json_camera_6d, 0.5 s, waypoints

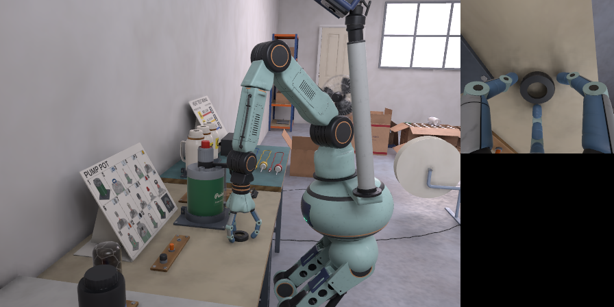R 32 269 1295, -2 97 24, 43 22 -87, 73, tips 0 -44 146, 38 22 146, -39 22 147. Base. Camera 582, 2 -97 -24
{"arm": {"position": [0.032, 0.269, 1.295], "rotation": [0.901, -0.086, 0.426, 0.434, 0.223, -0.873], "gripper": 0.073, "thumb": [0.000, -0.044, 0.146], "index": [0.038, 0.022, 0.146], "middle": [-0.039, 0.022, 0.147]}, "base": [0.000, 0.000, 0.000]}

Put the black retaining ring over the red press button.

{"arm": {"position": [0.032, 0.269, 1.295], "rotation": [0.901, -0.085, 0.426, 0.434, 0.223, -0.873], "gripper": 0.056, "thumb": [0.000, -0.035, 0.147], "index": [0.032, 0.018, 0.147], "middle": [-0.031, 0.018, 0.147]}, "base": [0.000, 0.000, 0.000]}
